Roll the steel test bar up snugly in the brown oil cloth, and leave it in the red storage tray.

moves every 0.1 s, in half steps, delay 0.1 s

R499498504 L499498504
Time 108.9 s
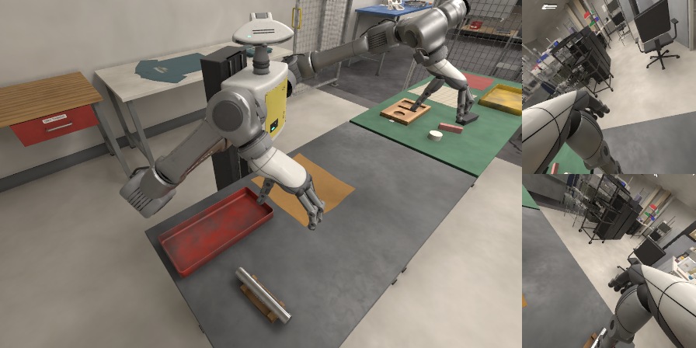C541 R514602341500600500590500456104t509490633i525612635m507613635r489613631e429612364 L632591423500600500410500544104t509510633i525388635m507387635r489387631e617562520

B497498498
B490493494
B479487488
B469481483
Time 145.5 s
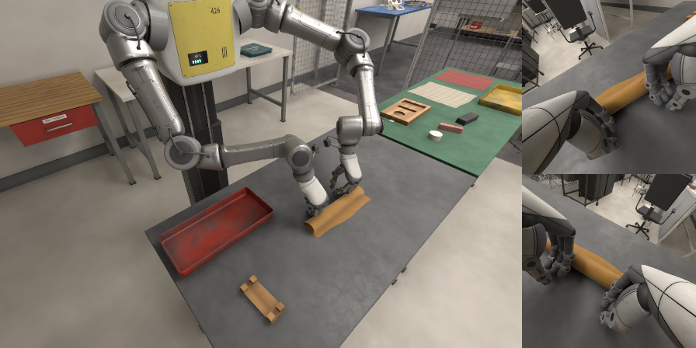C541 R546666398494594535562531428001t517538634i525556635m506556635r489561631e443611406 L571665417468594515447469579003t517461634i525440636m506444635r489440632e584566504

R538478445t501504500i500496500m500496500r500495500 L538480445t501496500i500506500m500505500r500505500
R535480447t501504500i500496499m500497500r500496500 L537482449t501496500i500506499m500504500r500505500
R530482454t501504500i500497499r500496500 L530484456t501496500i499506499r500504500
R522486465t501505500r500496500e535466488 L522486465t501495500
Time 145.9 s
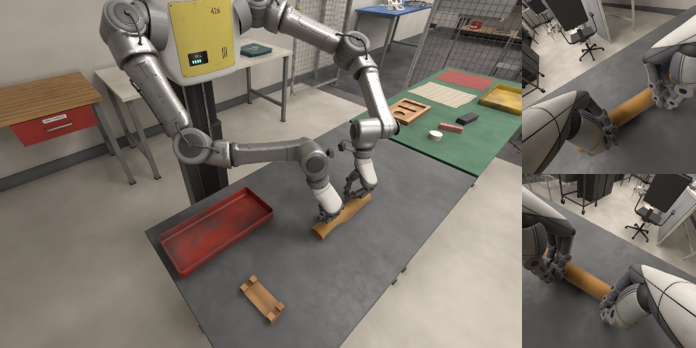C541 R553662389494594535562531428000t517541635i525553635m506551635r489555631e450605403 L578662408468594515447469579000t517458635i525446635m506449635r489447631e582567499

R511492482t501506500 L511492482t501494500
R501494494t501507499r500498500 Lt501493499
Rt501507499i499499500 L496496501t501493499i500501499
Rt501512496i498495498m500497498 Lt501488496i498506498m500504498
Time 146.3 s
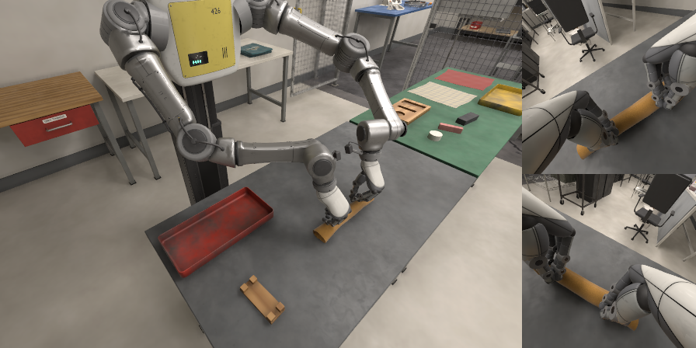C541 R556661385494594535562531428000t517544635i526554636m506552636r489551631e454601401 L581661404468594515447469579000t517456636i525446636m506448636r489449631e581568495

Rt503522490i496488495m500493496 Lt503477491i496513495m499507496
Rt504533483i495481491m499489494 Lt504467483i495519491m499511494
Rt504535482i495480490 Lt504466482i495521490m499511493
Rt504533483 L498498500t504467482m499510494
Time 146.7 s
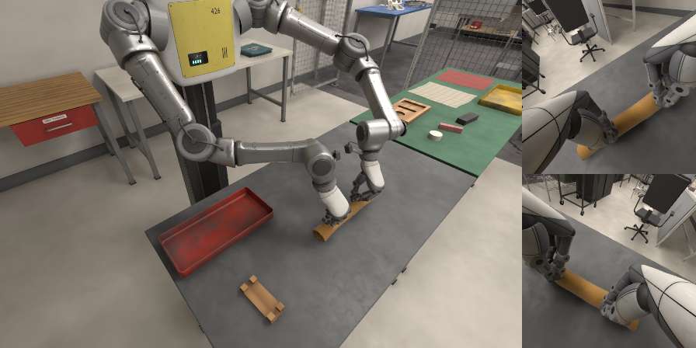C541 R556661385494594535562531428000t518549633i525556636m505547633r489551631e454601401 L581661404468594515447469579000t518452634i524445636m507450635r489449631e581568495

Rt504531484 L498498500t504468483
Rt503529485i494477490 Lt504470484
Rt503529485 Lt504470484
Rt503528485 Lt504470484
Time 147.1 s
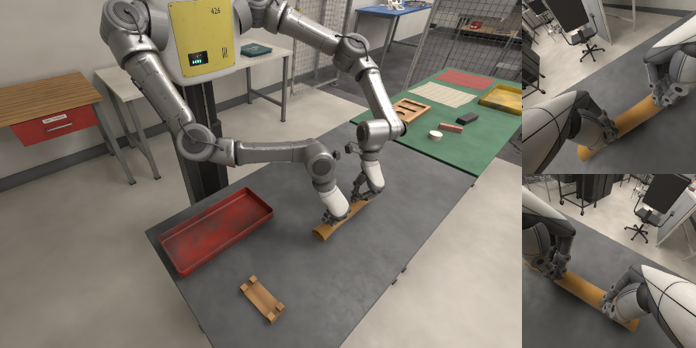C541 R556661385494594535562530428000t519551633i526557637m505543631r489551631e454601401 L581661404468594515447470579000t518451633i526444636m506454633r489449631e580568495

Rt503529484 Lt504470484
Rt503529484 Lt504470484
Rt503529484 Lt504470484
Rt503529484 Lt504470484
Rt503529484 Lt504470484
Rt503529484 Lt504470484
Rt503529484 Lt504470484
Rt503529484 Lt504470484
Rt503529484 Lt504470484
Rt503529484 Lt504470484
Rt503529484 Lt504470484
Rt503529484 Lt504470484
Rt503529484 Lt504470484
Rt503529484 Lt504470484
Rt503529484 Lt504470484
Rt503529484 Lt504470484
Rt503529484 Lt504470484
Rt503529484 Lt504470484
Rt503529484 Lt504470484
Rt503529484 Lt504470484
Rt503529484 Lt504470484
Rt503529484 Lt504470484
Rt503529484 Lt504470484
Rt503529484 L496498501t504470484
R487504514t503529484 L486504514t504470484
R474514532t503529484 L472514532t504470484
R483510519t503529484 L483510519t504470484
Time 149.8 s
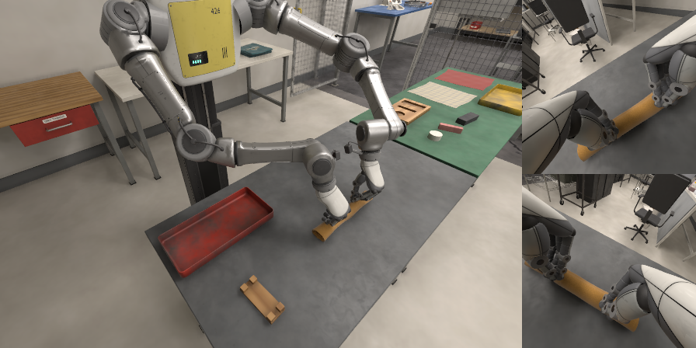C541 R555661386494594535562530428000t519551633i526556636m505543631r489551631e453602402 L580662405468594515447470579000t518451633i526444636m506454633r489449631e581568496

R509496485t503529484 L509496485t504470484
R529488458500500500500t503529484 L529488458500500500500t504470484
R535486447498502498500t503529484 L537486449498500500500t504470484
R533486451493502495500t503529484 L535488451493498495500t504470484
